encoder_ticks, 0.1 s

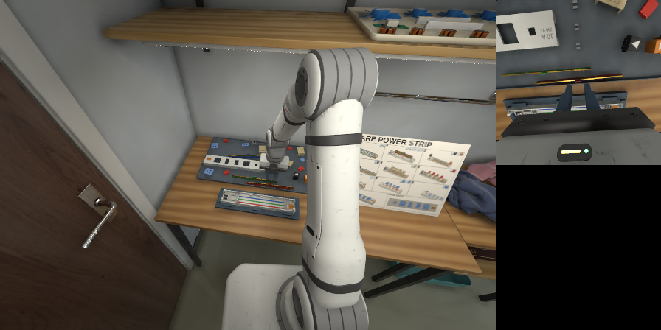R joints -8 31 117 0 32 15, 523 69 74, 1 0 -100, -12 -99 -1, 23. Torso joints 456. Base. Camera 3 153 726, 67 2 -74, 4 -100 0
1953,2399,3379,2053,2410,2219,23,456,0,0,2048

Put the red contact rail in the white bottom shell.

1953,2420,3379,2053,2387,2219,23,456,0,0,2048
